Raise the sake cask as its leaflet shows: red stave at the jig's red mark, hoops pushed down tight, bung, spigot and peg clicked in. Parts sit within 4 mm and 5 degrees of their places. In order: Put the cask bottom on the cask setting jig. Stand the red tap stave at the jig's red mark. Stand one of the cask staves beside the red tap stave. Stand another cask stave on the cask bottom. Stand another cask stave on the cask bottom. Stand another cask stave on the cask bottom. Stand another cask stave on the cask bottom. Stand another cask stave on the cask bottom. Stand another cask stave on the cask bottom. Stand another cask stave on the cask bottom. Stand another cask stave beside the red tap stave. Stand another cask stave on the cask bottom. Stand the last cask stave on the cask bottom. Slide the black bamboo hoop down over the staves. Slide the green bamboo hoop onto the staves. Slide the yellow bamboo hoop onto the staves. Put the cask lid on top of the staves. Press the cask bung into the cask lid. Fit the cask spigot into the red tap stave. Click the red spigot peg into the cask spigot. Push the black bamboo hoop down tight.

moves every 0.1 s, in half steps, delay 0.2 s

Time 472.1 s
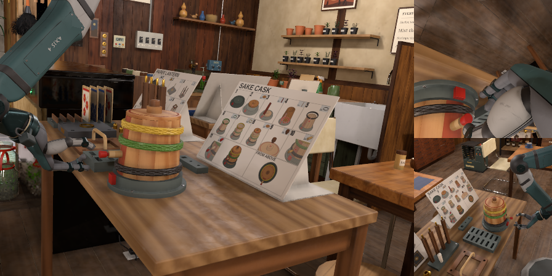C512 R439562462584507554468586539063t516508625i518593628m504578623e435462470

hold
hold
hold
Rt500510501i500495501m500494500
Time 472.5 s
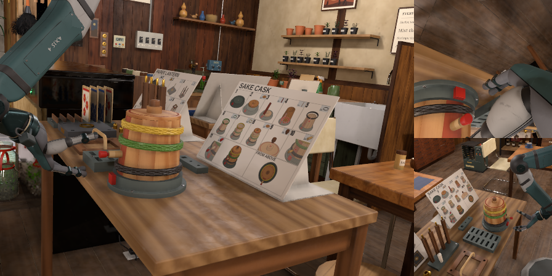C512 R439562462584507554468586539096t515488623i521605624m504606625e435462470

Rt500511501i500488501m500488500
Rt500514500i500487500m500488500
Rt500512500i500489500m500488500
Rt500513500i500489500m500488500
Rt500514500i500487500m500488500
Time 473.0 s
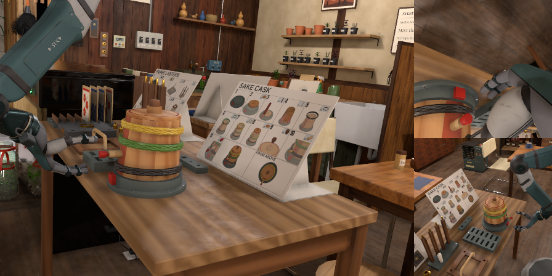C512 R439562462584507554468586539077t515502624i521592625m504594625e435462470

Rt500513500i500489500m500488500
Rt500511500i500488500m500488500
Rt500509500i500490500m500488500
Rt500501500i500498500m500499500
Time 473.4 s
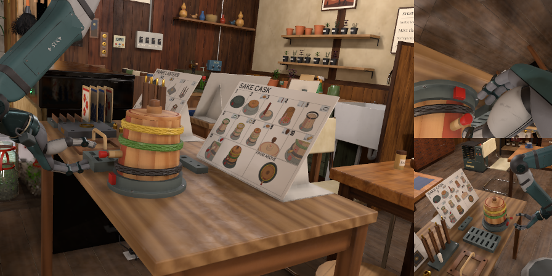C512 R439562462584507554468586539047t515517624i521578625m504579625e435462470

Rt501506499i500495499m500498500
Rt500499500i500498500
Rt500505499i500494499m500496499
Rt500501500i500499500m500497500
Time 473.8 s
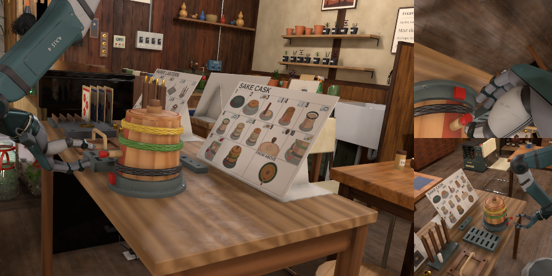C512 R439562462584507554468586539033t515524624i521570625m504573625e435462470

Rt500504500i500498500m500499500
Rt500500501i500501501m500499501
Rt500503500i500497500m500499500
Rt500498500i500501500
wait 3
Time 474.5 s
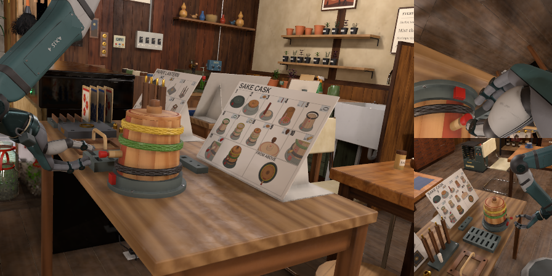C512 R439562462584507554468586539027t515526624i521567625m504569625e435462470

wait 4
R506500503499500499500
R508500506497500497500
R510500507497500497500
R510500507496500499500
